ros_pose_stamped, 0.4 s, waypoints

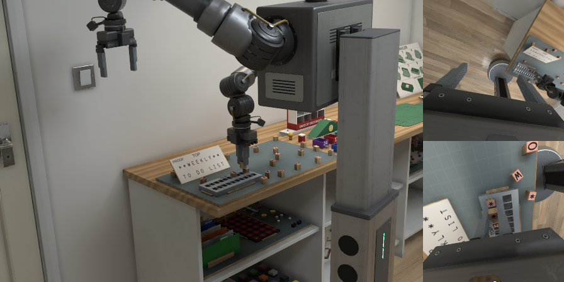R 414 -131 78, -1 0 -100, -99 15 1, 19. L 564 290 472, 0 0 -100, 0 -100 0, 110. Base. Camera -715 1408 750, 61 -74 -30, -78 -63 -4
right_pose: {position: {x: 0.4135, y: -0.1307, z: 0.0784}, orientation: {x: 0.653, y: -0.757, z: 0.000, w: 0.004}}
right_gripper: {position: 0.0188}
left_pose: {position: {x: 0.5636, y: 0.2898, z: 0.4721}, orientation: {x: 1.000, y: 0.000, z: 0.000, w: 0.000}}
left_gripper: {position: 0.1100}
base: {forward: 0.0000, left: 0.0000, turn_left: 0.000}

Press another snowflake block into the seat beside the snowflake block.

right_pose: {position: {x: 0.4164, y: -0.1269, z: 0.0769}, orientation: {x: 0.643, y: -0.766, z: 0.002, w: 0.001}}
right_gripper: {position: 0.0098}
left_pose: {position: {x: 0.5633, y: 0.2890, z: 0.4724}, orientation: {x: 1.000, y: 0.000, z: 0.000, w: 0.000}}
